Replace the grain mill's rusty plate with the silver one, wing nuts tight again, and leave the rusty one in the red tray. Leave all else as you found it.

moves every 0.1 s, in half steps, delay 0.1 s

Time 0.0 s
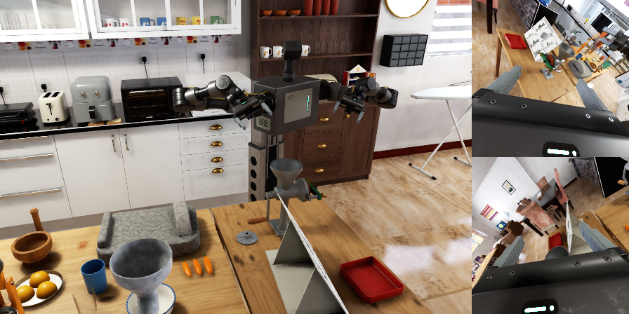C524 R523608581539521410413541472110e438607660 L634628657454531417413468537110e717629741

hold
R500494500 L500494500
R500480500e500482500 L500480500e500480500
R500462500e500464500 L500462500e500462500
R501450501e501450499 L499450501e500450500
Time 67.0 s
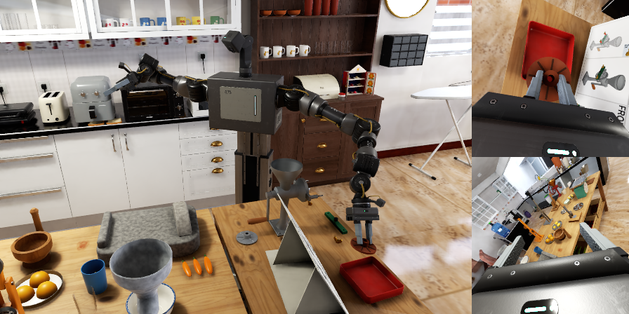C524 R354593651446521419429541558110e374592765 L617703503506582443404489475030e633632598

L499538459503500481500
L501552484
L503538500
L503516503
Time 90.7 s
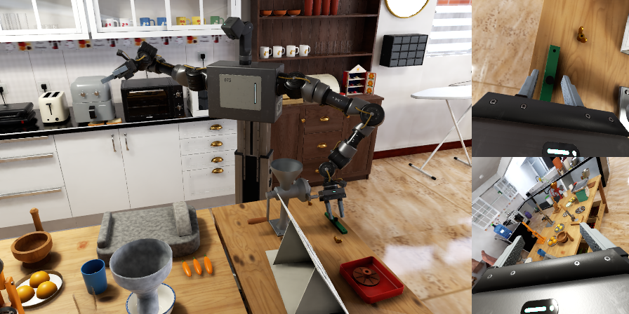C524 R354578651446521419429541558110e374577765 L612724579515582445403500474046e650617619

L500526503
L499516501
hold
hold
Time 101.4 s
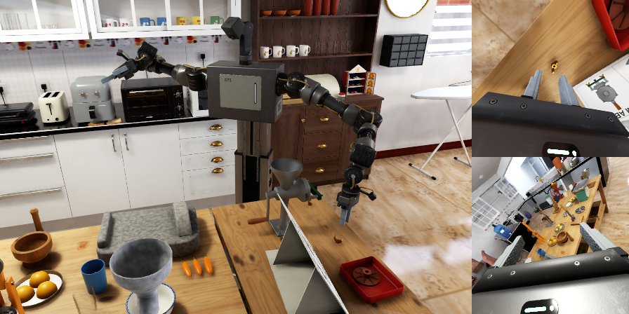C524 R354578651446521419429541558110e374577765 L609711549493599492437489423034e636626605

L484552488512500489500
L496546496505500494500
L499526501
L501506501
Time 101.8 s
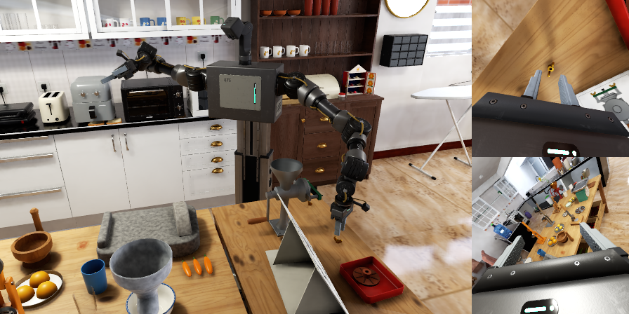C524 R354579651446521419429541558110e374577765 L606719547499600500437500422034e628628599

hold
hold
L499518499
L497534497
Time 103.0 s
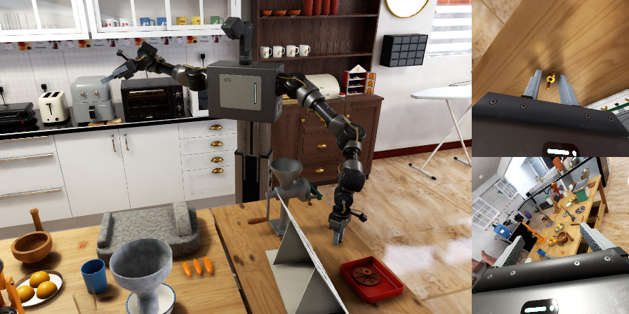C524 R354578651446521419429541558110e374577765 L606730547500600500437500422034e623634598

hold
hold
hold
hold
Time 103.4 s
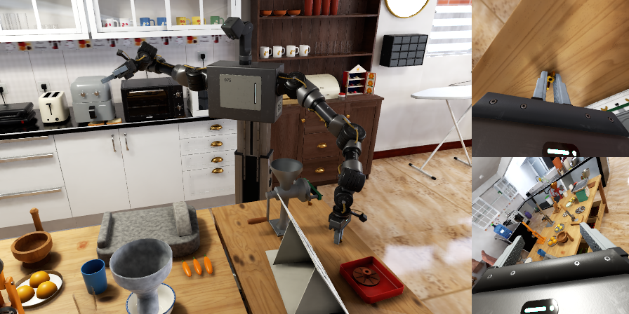C524 R354578651446521419429541558110e374577765 L606731547500600500437500422014e623634598

hold
L500472500499500501500
L500442506497502503500
L502422518492504512500
L500424535488508519500
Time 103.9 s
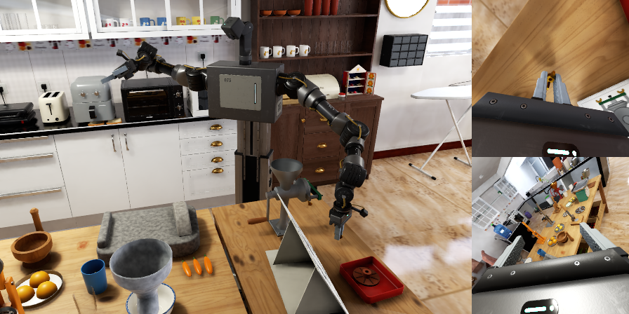C524 R354578651446521419429541558110e374577765 L606723547499600498436498423014e626631600

L502420548484510526500
L501418555482512532500
L501418558480512534500
L500418559479512535500
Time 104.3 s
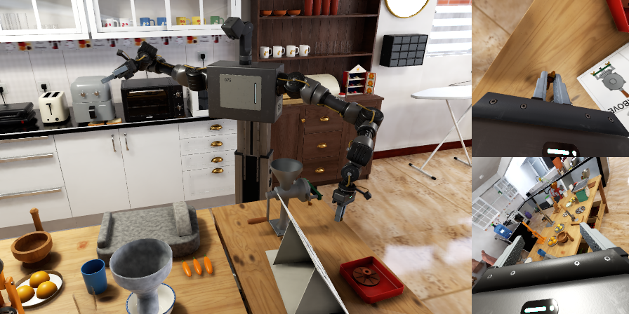C524 R354578651446521419429541558110e374577765 L606707557481597487433478429014e645621613

L497416560479512535500
L497414560479514535500
L497416560478514534500
L500414559478514534500e517376556
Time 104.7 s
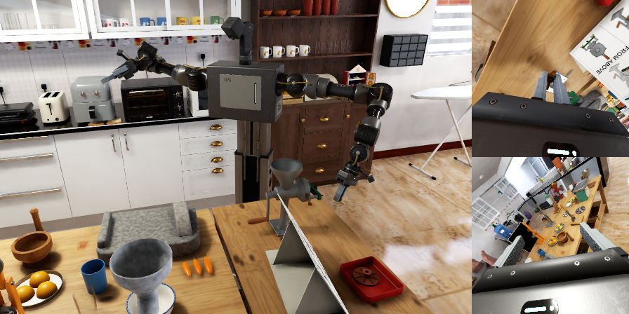C524 R354578651446521419429541558110e374577765 L606689570456586475436450441014e661591632

L501418555478512534500
L502424551479512535500
L502436542478512534500
L500450533478512534500
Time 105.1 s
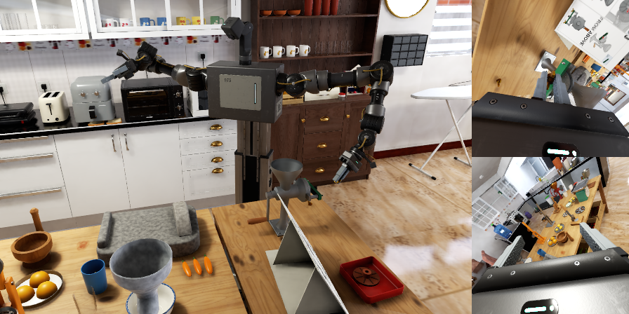C524 R354578651446521419429541558110e374577765 L606675580438572469444432453014e662576640

L497470519478512534500
L497486506478512534500
L495504493478512534500
L494518483478512534500
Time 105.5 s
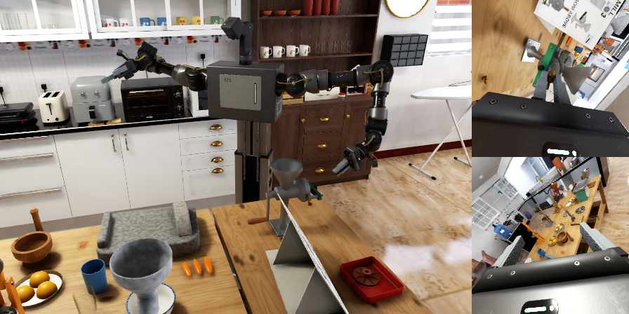C524 R354578651446521419429541558110e374577765 L605669583421551466459414469014e662576642

L493534472479512532500
L491544465479510532500
L490550461479510532500
L488550460479510532500
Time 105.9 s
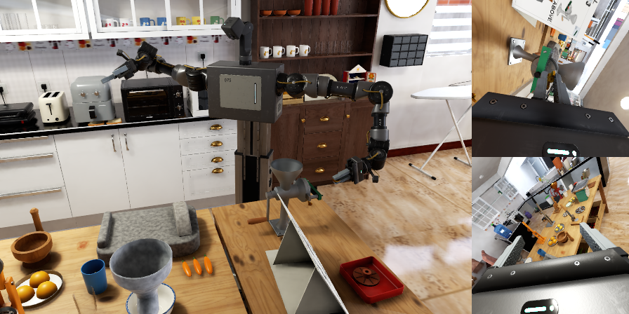C524 R354578651446521419429541558110e374577765 L604676577409526468478404485014e662596635

L487544464479510529500
L484538470481510526500
L480530477487506520500
L469522483494502513500e462578509
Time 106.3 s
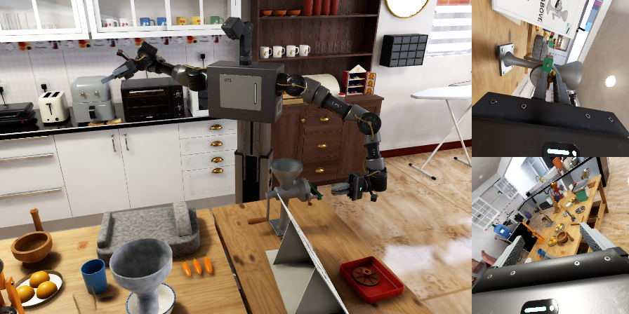C524 R354578651446521419429541558110e374577765 L601685570404503474497400499014e648636629

L471508487
L483500492
L497500497
hold
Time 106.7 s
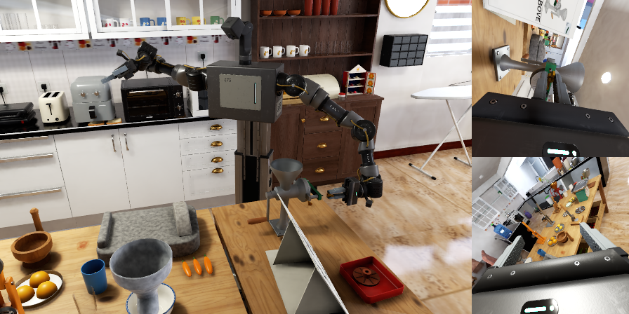C524 R354578651446521419429541558110e374577765 L597686568404500473500400500014e647638629

hold
L489500498
L477498495e507484493
L474498493e507484493
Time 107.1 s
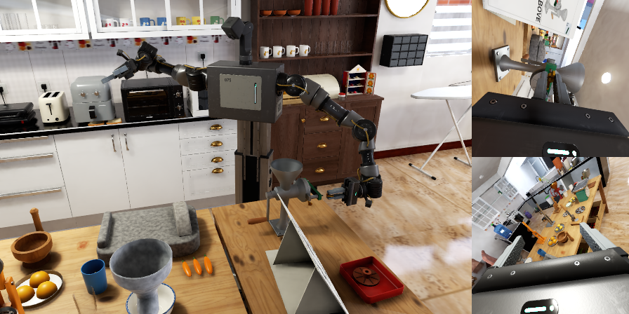C524 R354578651446521419429541558110e374577765 L595686568404500473500400500014e647637629

L480500492
L486500495
L487500496
hold
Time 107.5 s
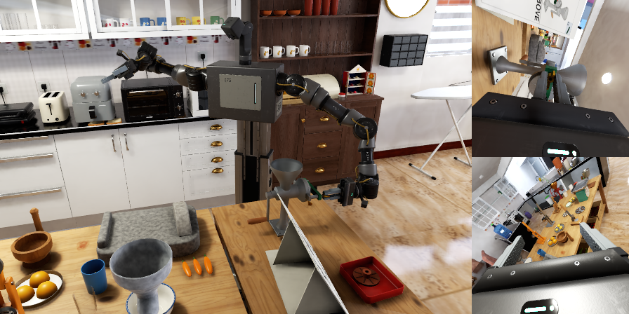C524 R354578651446521419429541558110e374577765 L591686567404500473500400500014e647634627

hold
hold
L494500497
L490500496
L491500498
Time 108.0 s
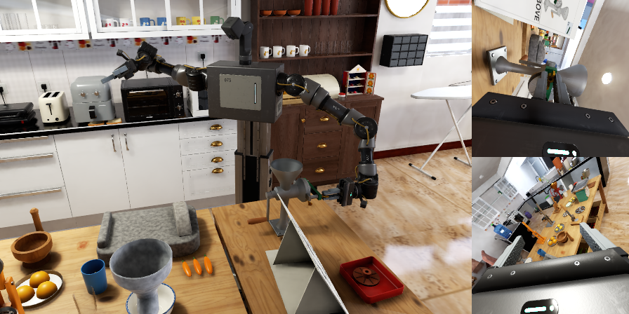C524 R354578651446521419429541558110e374577765 L590686567404500473500400500014e647634626

L496500499491500498500
L499500499457500488500
L499500499417500476500
L499500499395500470500
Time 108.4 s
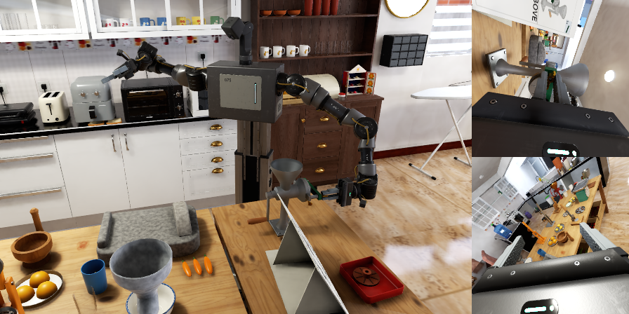C524 R354578651446521419429541558110e374577765 L589686566404500473497401511014e647634626

L499500499398500470500e497502492
L503502500432500479500
L509502502470500492500e505502513
Le505504513
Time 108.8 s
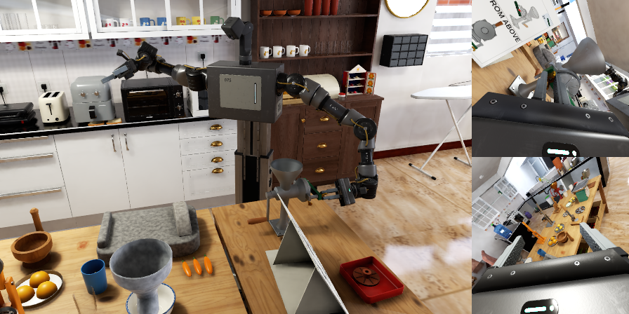C524 R354578651446521419429541558110e374577765 L589686567404500474481431570014e646634625

hold
hold
hold
L509502502
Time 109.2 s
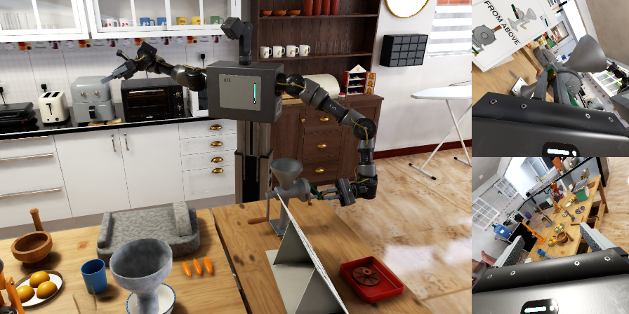C524 R354578651446521419429541558110e374577765 L589686567404500474481431570014e647634625

L503500500500500500500
hold
hold
hold
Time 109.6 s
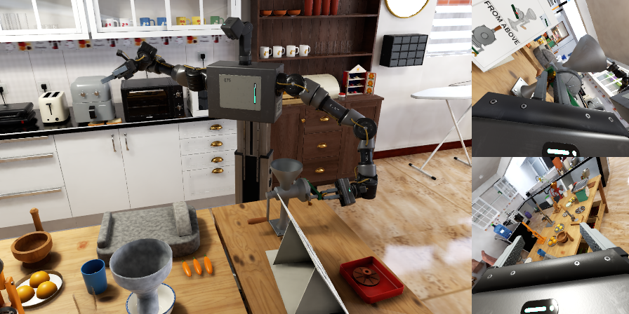C524 R354578651446521419429541558110e374577765 L589686567404499474481432570014e647634625

R501500499 L504500501500500500526
R500500500 L503500500
R501498501
hold
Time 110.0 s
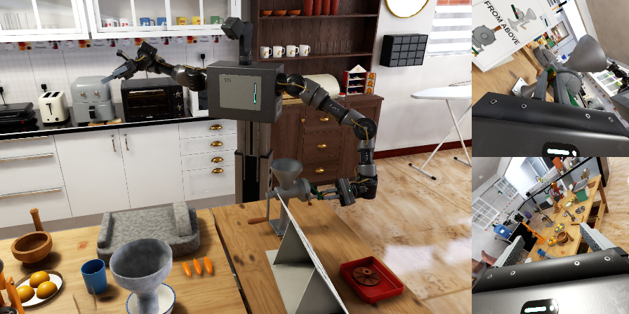C524 R354579651446521419429541558110e374577765 L590686566404500474481432571026e647634625

hold
hold
L499506501
L500516503503500500500
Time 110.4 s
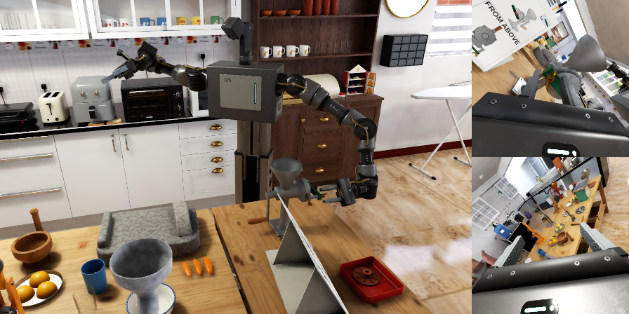C524 R354578651446521419429541558110e374577765 L590686567404500474481432570040e647635625

L500528506
L500530506504500501500
L500534503506500503500
L502532489509500502500
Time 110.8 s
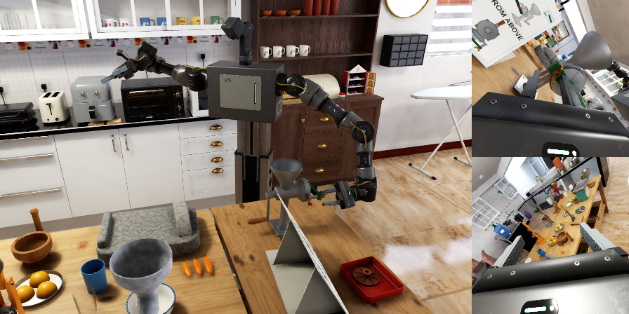C524 R354578651446521419429541558110e374577765 L590691567403500474481430569040e644639626

L505530477509500502500
L507520471509500502500
R501500496 L511504470509498502500
L514480461507498501500
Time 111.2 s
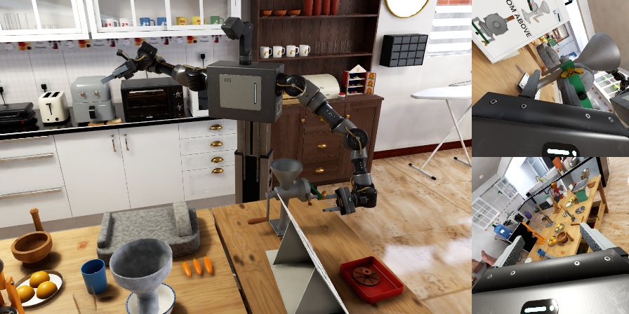C524 R354578652446521419429541558110e374577765 L591696564403499474483426565040e637650628

R501500499 L512466460507498501500
L509464473509500502500
L501468493509500502500
L496466513509500502500
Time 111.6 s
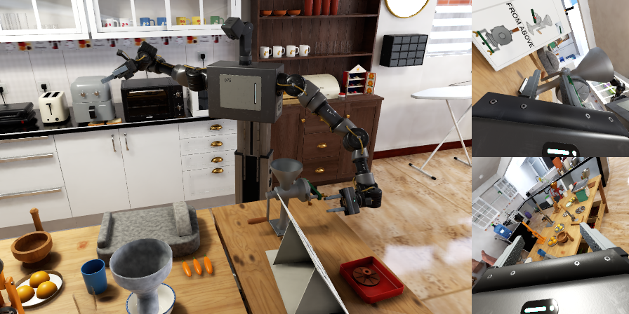C524 R354578651446521419429541558110e374577765 L593691557403500474484422560039e639645625

L494470524509500502500
L492482533507500504500
L490498537506500503500
L488518546507500501500
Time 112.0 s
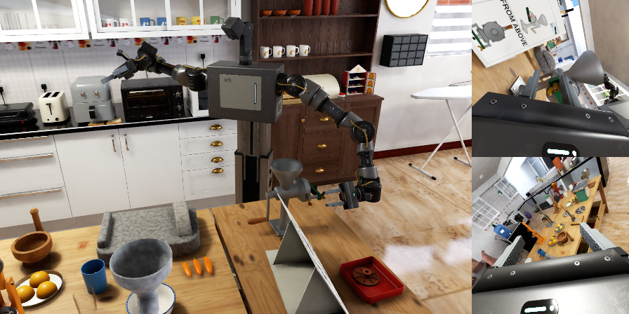C524 R354578651446521419429541558110e374577765 L591686561404500473485419556039e645638625

L487532545509500502500
L490536532509502502500
L496534510506502503500
L502534491507502501500
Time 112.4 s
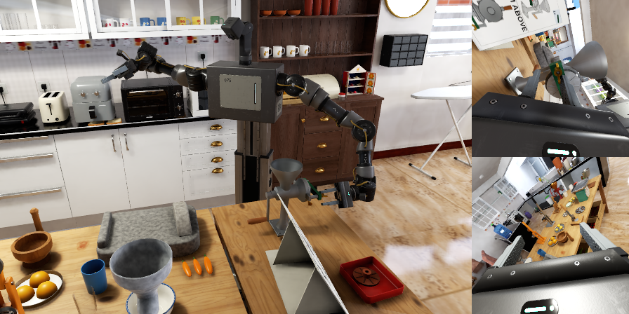C524 R354578651446521419429541558110e374577765 L589691569404500473486415551040e645640628

L505534480509500502500
R500500500 L508520470509500502500
L508502464509500502500
L512482457507500501500
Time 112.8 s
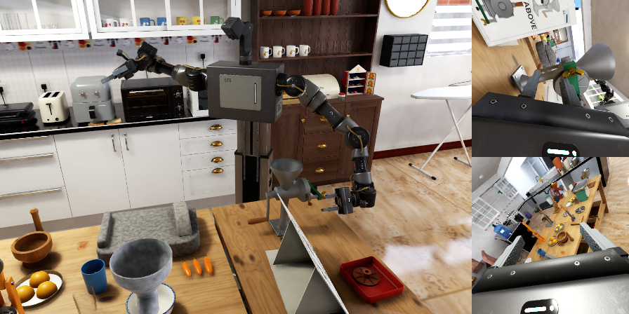C524 R354578651446521419429541558110e374577765 L590697565403500474488412547040e639648628

L511472458509500502500
L508468470509498502500
L501468493509498502500
L498468511507500501500
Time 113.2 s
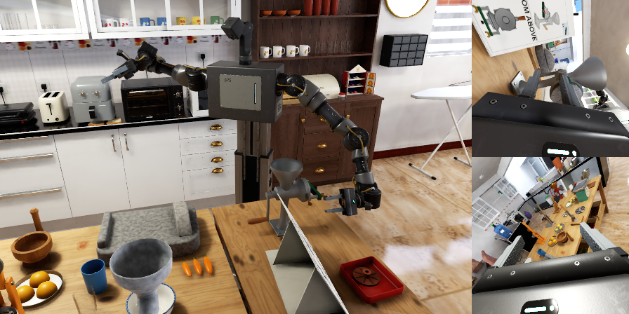C524 R354578651446521419429541558110e374577765 L592692558403500474489410542039e639646626

L494470524507500501500
L492482536507500504500
L488498543507500504500
R500500500 L488514549509500502500e509492508
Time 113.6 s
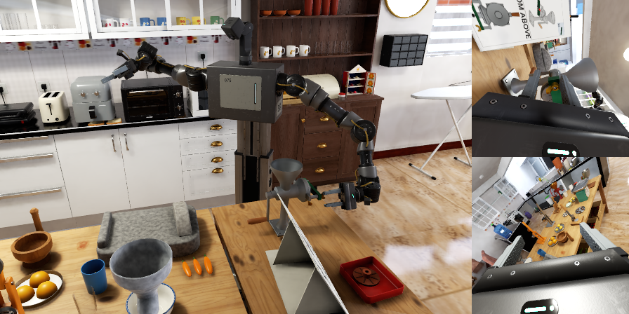C524 R354578651446521419429541558110e374577765 L591687563404500473490407536039e646636627

L488524546509502502500e502504507
R500500500 L492532530509502502500
L496534510506500503500
L501536493506500503500
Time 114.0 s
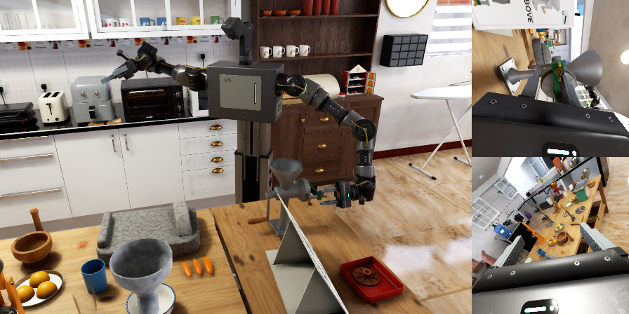C524 R354578651446521419429541558110e374577765 L589692570404500473492405531040e645639629

L505532480509500502500
L508518467510500501500
L512502457509500502500
R500500500 L512488454507500501500
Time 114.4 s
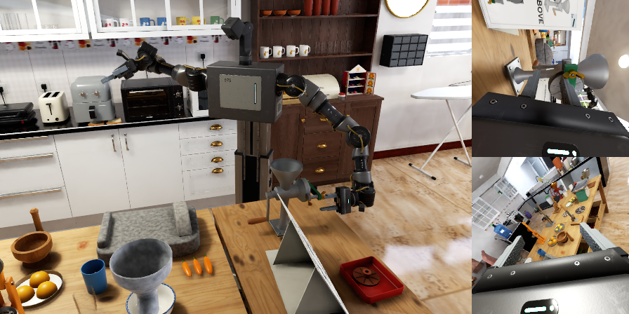C524 R354578651446521419429541558110e374577765 L590696566404500474493404526040e640647629

L510480463507500501500
L507468477509500502500
L501466496509498502500
L498464509509498502500
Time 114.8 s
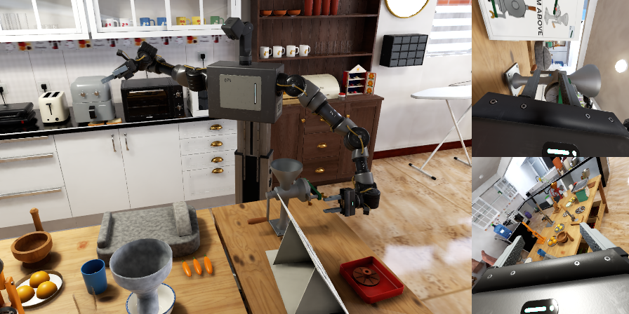C524 R354578651446521419429541558110e374577765 L591692560403500474495402520039e641644626

L494470522509500502500
L489484539507500504500
L485498549506500503500
R500500500 L487510550507500504500
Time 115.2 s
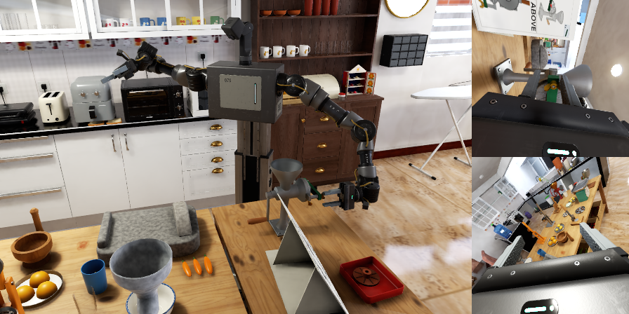C524 R354578651446521419429541558110e374577765 L590688564404500473496401515040e647636628

L489518542509502502500
L494530527507502501500
L498536509507502501500
L501536496507502504500
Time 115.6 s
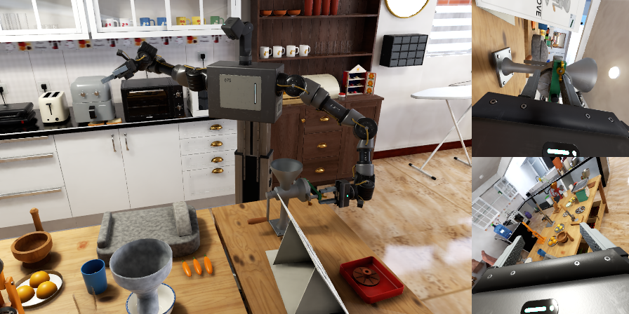C524 R354578651446521419429541558110e374577765 L588692571404500473497401510040e647638630

L505530480509500502500
L510518463509500502500
L515504451507500501500
R500500500 L511494456507500501500
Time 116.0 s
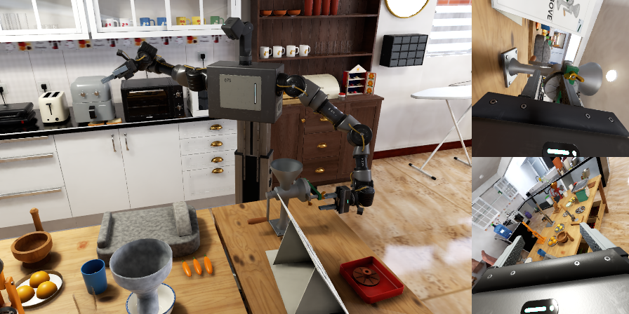C524 R354578651446521419429541558110e374577765 L589697568404499474499400505040e642645630

L508482464509498502500
L503470481509498502500
L503462494509498502500
L499464507507500501500
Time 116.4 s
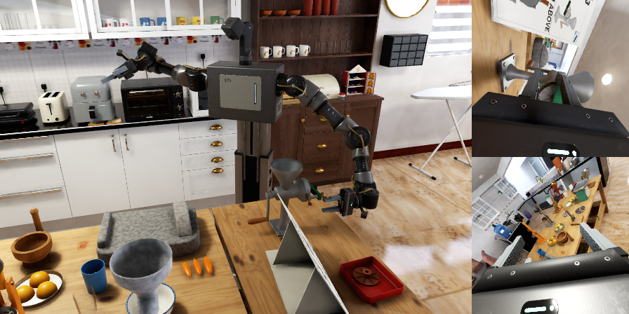C524 R354578651446521419429541558110e374577765 L591694561404499474501400499039e641645628

L495472523509500502500
L489482542509500502500
L484492553509500502500
L488502552507502504500
